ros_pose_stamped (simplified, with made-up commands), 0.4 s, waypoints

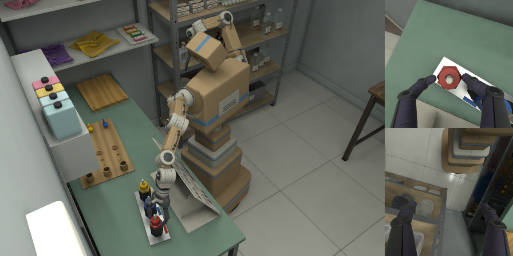R 313 -146 238, 0 0 -100, 0 100 0, 126, tips 0 -74 146, 0 74 147. L -319 785 116, -5 40 -91, 99 13 0, 50, tips 0 34 146, 0 -33 146. Base. Camera -976 1237 1400, 50 -53 -68, -73 -68 -1
right_pose: {position: {x: 0.3134, y: -0.1458, z: 0.2382}, orientation: {x: 0.000, y: -1.000, z: 0.001, w: 0.001}}
right_gripper: {position: 0.1261}
right_thumb: {thumb_x: 0.0000, thumb_y: -0.0744, thumb_z: 0.1461}
right_index: {index_x: 0.0000, index_y: 0.0737, index_z: 0.1467}
left_pose: {position: {x: -0.3192, y: 0.7848, z: 0.1164}, orientation: {x: -0.646, y: -0.734, z: -0.136, w: 0.157}}
left_gripper: {position: 0.0504}
left_thumb: {thumb_x: 0.0000, thumb_y: 0.0341, thumb_z: 0.1459}
left_index: {index_x: 0.0000, index_y: -0.0329, index_z: 0.1463}
base: {forward: 0.0000, left: 0.0000, turn_left: 0.000}

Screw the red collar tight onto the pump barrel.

right_pose: {position: {x: 0.3142, y: -0.1456, z: 0.2380}, orientation: {x: 0.000, y: -1.000, z: 0.000, w: 0.001}}
right_index: {index_x: 0.0000, index_y: 0.0736, index_z: 0.1468}
left_pose: {position: {x: -0.3170, y: 0.7871, z: 0.1164}, orientation: {x: -0.466, y: -0.860, z: -0.099, w: 0.181}}
left_gripper: {position: 0.0506}
left_thumb: {thumb_x: 0.0000, thumb_y: 0.0343, thumb_z: 0.1459}
left_index: {index_x: 0.0000, index_y: -0.0333, index_z: 0.1464}
base: {forward: 0.0003, left: 0.0003, turn_left: 0.000}
